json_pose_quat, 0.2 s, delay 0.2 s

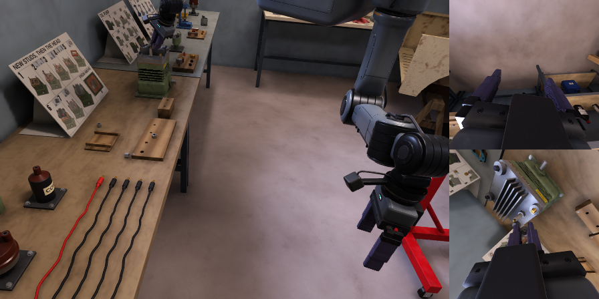R 64 -657 251, 3 -50 -86, -5 86 -51, 16. L 361 441 192, 12 -4 -99, 87 48 9, 94. Base. Camera 880 488 673, -63 -54 -57, -69 72 8
{"right": {"position": [0.064, -0.657, 0.251], "rotation": [0.009, -0.028, 0.965, -0.261], "gripper": 0.016}, "left": {"position": [0.361, 0.441, 0.192], "rotation": [0.064, 0.510, 0.857, 0.015], "gripper": 0.094}, "base": [0.000, 0.000, 0.000]}

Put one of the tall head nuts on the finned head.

{"right": {"position": [0.031, -0.747, 0.272], "rotation": [-0.062, -0.290, 0.932, -0.208], "gripper": 0.000}}
